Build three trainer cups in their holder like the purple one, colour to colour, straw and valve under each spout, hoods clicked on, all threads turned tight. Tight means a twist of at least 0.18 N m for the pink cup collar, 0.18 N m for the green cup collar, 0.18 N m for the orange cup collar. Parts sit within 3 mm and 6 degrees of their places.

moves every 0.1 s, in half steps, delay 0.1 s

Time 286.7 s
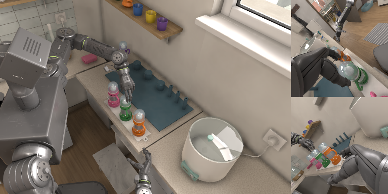C546 R502734382441514579580500560076t513495605i518584606m503584605r490584602l476584588e456715283 L485712457499600500455500589070t513502604i520420606m505419605r492466555l483467550e408658502

L498542499
L497520498
hold
hold
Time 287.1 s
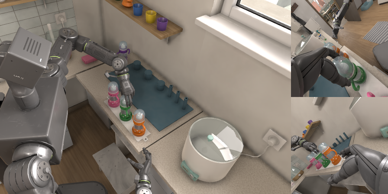C546 R502734382441514579580500560076t513495605i518584606m503584605r490584602l476584588e456715283 L485721457500600500455500589070t513502604i520420606m505419605r492466555l483467550e409658502

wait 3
L499498497
hold
L501498498
hold
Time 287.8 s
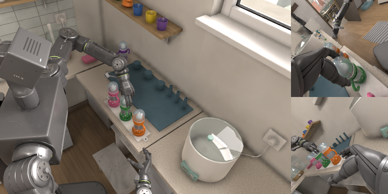C546 R502734382441514579580500560076t513495605i518584606m503584605r490584602l476584588e456715283 L485721456500600500455500589070t513502604i520420606m505419605r492466555l483467550e409658502

hold
hold
Lt500497500i500501500m500503500
Lt500491500i500507500m500508500
Lt500488500i500511500m500512500
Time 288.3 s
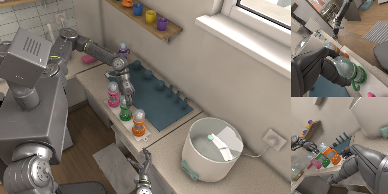C546 R502734382441514579580500560076t513495605i518584606m503584605r490584602l476584588e456715283 L485721457500600500455500589068t513501605i520420606m505421605r492466555l483467550e409658502

Lt500488500i500510500m500512500
Lt500498500i500501500m500512500
Lt500489500i500502500m500503499l500500499
Lt501477498i499508500m500508498r500500498l500500498
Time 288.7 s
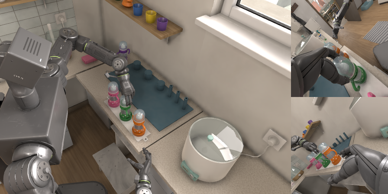C546 R502734382441514579580500560076t513495605i518584606m503584605r490584602l476584588e456715283 L485721456500600500455500589055t513496604i520427606m505430606r492466555l483467550e409658502

L497500498t502466494i499513499m500512497
Li499514499m500514497r500500497l500500498
L497498498500502500500i499516498m500516496l500500498
Lr500500498
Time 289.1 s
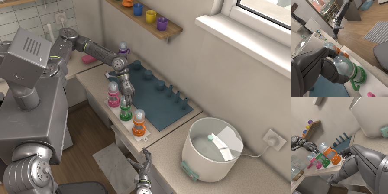C546 R502734382441514579580500560076t513495605i518584606m503584605r490584602l476584588e456715283 L485721456500600500455500589053t513492605i520427606m505428605r492466553l482467548e409658502

Lr500500498l501500498
L499500497500498500500t502469493r500500498
L499498497500476500500
L498498499500452500500i498515499r500500498l500500498
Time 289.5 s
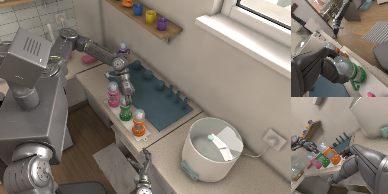C546 R502734382441514579580500560076t513495605i518584606m503584605r490584602l476584588e456715283 L485721456500600500455500589052t512493605i520428605m506429605r492467551l483467546e410658502

L498496499500436500500
L497496498501434498500
L498498499499454497500
L499500497499476497500r500499499l500499499
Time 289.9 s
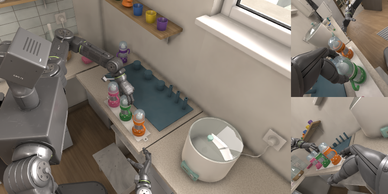C546 R502734382441514579580500560076t513495605i518584606m503584605r490584602l476584588e456715283 L485721457500600500427500568052t513493605i520427605m505429605r492467549l482467544e404659501

L498500499500492500500
hold
hold
Lt503469494r499499499l500499499
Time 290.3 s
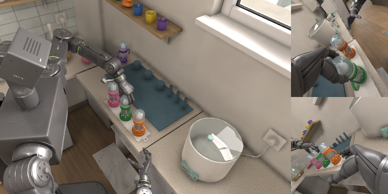C546 R502734382441514579580500560076t513495605i518584606m503584605r490584602l476584588e456715283 L485721457500600500423500564052t513493605i520427605m505428605r492466548l482466543e402659501

hold
Lt502476497i499512500m499512498
L499500497500502500500t500492500i500504500m500504500r501500500l500501500
Lt500501500i500499500m500499500r501501501
Lt500501500l500501501
Lt500501500i500498500m500498500
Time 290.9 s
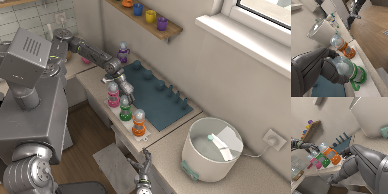C546 R502734382441514579580500560076t513495605i518584606m503584605r490584602l476584588e456715283 L485721456500600500423500564055t513494605i520427605m505428605r492465547l482466543e403659501

Lt500501500i500497500m500498500
L497494498t500506499i500494500m500494500r500500501l501500501
L497478498t500511499i500489500m500489500r500501502l501501503
L495456497t500511500m500488500r499500504
L488434492i500494499m500493500l500501505
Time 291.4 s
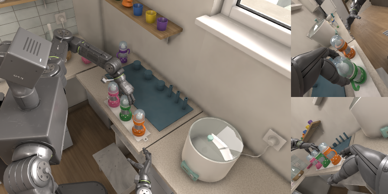C546 R502734382441514579580500560076t513495605i518584606m503584605r490584602l476584588e456715283 L485720456500600500423500564068t513500604i520419606m505421605r492466549l482466544e402659501

L479416484t500502500i499500500
L466410475i500501500r500500502
L456414469
L453430466500498500500r500500502l500500501
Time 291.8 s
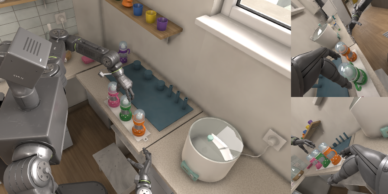C546 R502734382441514579580500560076t513495605i518584606m503584605r490584602l476584588e456715283 L483707455500600500423500564080t512507604i519416606m505414605r491466553l482467549e398659501

L456448469r500500502
L472470477
L486486488
hold
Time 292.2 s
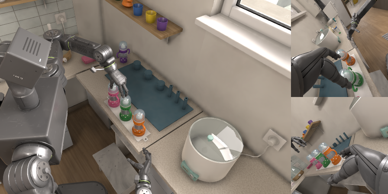C546 R502734381441514579580500560076t513495605i518584606m503584605r490584602l476584588e456715283 L475697449501600501423500563079t512507604i520418606m505414605r492466555l482467550e393660500

hold
hold
hold
hold
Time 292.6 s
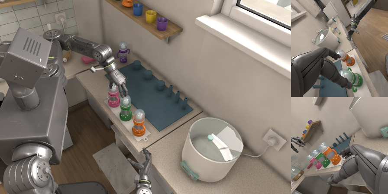C546 R502734382441514579580500560076t513495605i518584606m503584605r490584602l476584588e456715283 L475697449500600500423500564079t512507604i520418606m505414605r492466555l482467550e393660500

hold
hold
hold
hold
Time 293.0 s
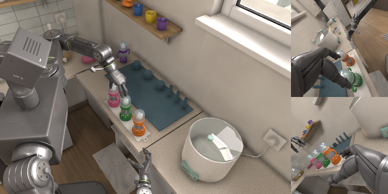C546 R502734382441514579580500560076t513495605i518584606m503584605r490584602l476584588e456715283 L475697449500600500423500564079t512507604i520418606m505414605r492466555l482467550e393660500

hold
hold
hold
hold
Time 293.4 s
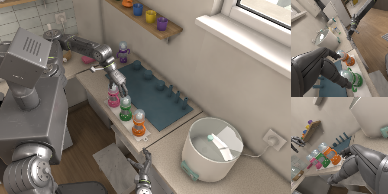C546 R502734382441514579580500560076t513495605i518584606m503584605r490584602l476584588e456715283 L475697449500600500423500564079t512507604i520418606m505414605r492466555l482467550e393660500

done
